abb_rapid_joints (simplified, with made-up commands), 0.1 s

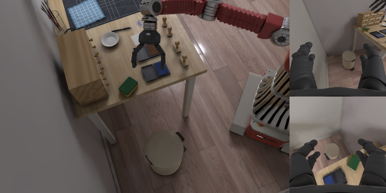R joints 25 95 19 58 -65 84 -139, 497 -730 1031, 73 23 -65, 35 -93 6, 105, tips 18 -61 147, 18 60 146, -18 60 146, -18 -60 146. L joints 57 -13 -26 130 28 -97 87, 501 -110 1013, 56 -78 -28, -83 -54 -14, 126, tips 18 74 147, 18 -74 147, -18 -74 147, -18 74 147. Torso joints 227. Camera 999 -417 1945, -35 -26 -90, -42 90 -9
T_ROB_R: MoveAbsJ [25.0,95.1,19.0,58.1,-65.2,83.9,-139.4], v10, fine, tool0;
T_ROB_R: g_MoveTo 104.8;
T_ROB_R: Set_thumb [18.4,-60.8,146.9];
T_ROB_R: Set_index [18.4,60.0,146.4];
T_ROB_R: Set_middle [-18.4,60.0,146.4];
T_ROB_R: Set_ring [-18.4,-60.0,146.4];
T_ROB_L: MoveAbsJ [57.0,-13.4,-26.0,130.0,28.3,-96.9,86.7], v10, fine, tool0;
T_ROB_L: g_MoveTo 126.1;
T_ROB_L: Set_thumb [18.4,74.0,146.6];
T_ROB_L: Set_index [18.4,-74.0,146.6];
T_ROB_L: Set_middle [-18.4,-74.0,146.6];
T_ROB_L: Set_ring [-18.4,74.1,146.5];
Set_torso [226.5];

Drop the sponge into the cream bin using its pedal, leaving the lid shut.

T_ROB_R: MoveAbsJ [23.0,93.6,17.2,54.5,-66.6,79.6,-139.7], v400, fine, tool0;
T_ROB_R: g_MoveTo 105.2;
T_ROB_R: Set_thumb [18.4,-60.9,146.9];
T_ROB_R: Set_index [18.4,60.8,146.7];
T_ROB_R: Set_middle [-18.4,60.8,146.7];
T_ROB_R: Set_ring [-18.4,-60.8,146.7];
T_ROB_L: Set_index [18.4,-74.1,146.5];
T_ROB_L: Set_middle [-18.4,-74.1,146.5];
